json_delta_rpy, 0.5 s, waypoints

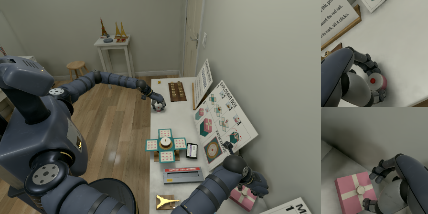R 698 -432 86, 0 0 -100, 92 -39 0, 38, tips 15 20 125, 24 73 126, 6 73 125, -10 40 66, -21 39 60. L 607 252 17, 0 0 -100, -93 37 0, 30, tips 15 -24 125, 24 -68 125, 6 -68 126, -10 -41 66, -21 -40 60. Base. Camera 288 -563 756, 29 71 -64, 91 -41 -4

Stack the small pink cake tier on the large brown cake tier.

{"right": {"position": {"x": -0.3, "y": 0.0, "z": 0.1}, "grip": 0.39, "thumb": {"thumb_x": 0.1, "thumb_y": -0.2, "thumb_z": 0.0}, "index": {"index_x": 0.0, "index_y": 0.1, "index_z": 0.0}, "middle": {"middle_x": 0.0, "middle_y": -0.6, "middle_z": -0.6}, "ring": {"ring_x": -0.1, "ring_y": 0.1, "ring_z": -0.4}, "little": {"little_x": 0.2, "little_y": 0.0, "little_z": -0.1}}, "left": {"position": {"x": 0.1, "y": -0.1, "z": 24.0}, "grip": 0.13, "thumb": {"thumb_x": -0.1, "thumb_y": -9.2, "thumb_z": -1.8}, "index": {"index_x": 0.2, "index_y": 4.7, "index_z": -1.0}, "middle": {"middle_x": 0.1, "middle_y": 5.5, "middle_z": -1.9}, "ring": {"ring_x": 0.0, "ring_y": 0.0, "ring_z": -3.0}, "little": {"little_x": 0.0, "little_y": 0.0, "little_z": -3.0}}, "base": {"forward": -0.2, "left": 0.0, "turn_left": 0.0}}
